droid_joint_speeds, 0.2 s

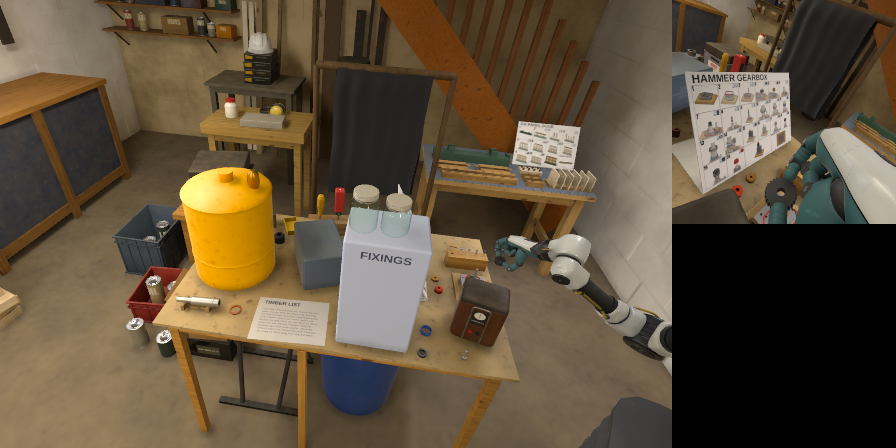R joints 12 41 120 15 -80 55, 507 -406 287, 36 8 -93, 78 -57 26, 14, tips 18 26 107, 17 65 108, 6 45 63, -10 43 56, -22 42 51. Torso joints 410. Base. Camera 403 654 1038, 48 -67 -57, -79 -61 5

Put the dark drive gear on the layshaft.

[-0.10, 0.17, -0.69, 0.33, 0.73, 0.16, 1.00, 0.000, 0.000, 0.000, 0.000, 0.000, 0.000, 0.000, 0.000, 0.000, 0.000, 0.000, 0.000, 0.000, 0.000, 0.000, 0.000, 0.000, 0.000, 0.00]
